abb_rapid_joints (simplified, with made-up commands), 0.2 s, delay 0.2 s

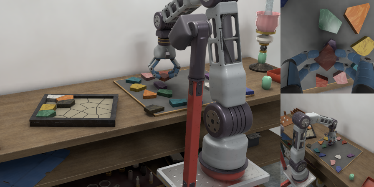R joints 0 9 112 -1 59 -70, 765 -4 57, -1 -1 -100, 33 94 -1, 36, tips 18 -26 130, 18 26 130, -18 25 130, -18 -28 131. Torso joints 176. Camera -587 785 620, 83 -41 -38, -44 -90 1
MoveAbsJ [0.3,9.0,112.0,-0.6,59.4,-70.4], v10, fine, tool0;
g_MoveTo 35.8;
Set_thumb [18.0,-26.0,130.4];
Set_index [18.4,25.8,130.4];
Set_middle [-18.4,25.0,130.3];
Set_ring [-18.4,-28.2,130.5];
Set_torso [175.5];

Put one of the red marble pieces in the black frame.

MoveAbsJ [-7.3,9.4,111.4,-0.1,59.6,-45.9], v200, fine, tool0;
g_MoveTo 21.2;
Set_thumb [18.0,-17.0,126.4];
Set_index [18.4,10.8,123.4];
Set_middle [-18.4,11.0,124.2];
Set_ring [-18.4,-12.3,123.5];
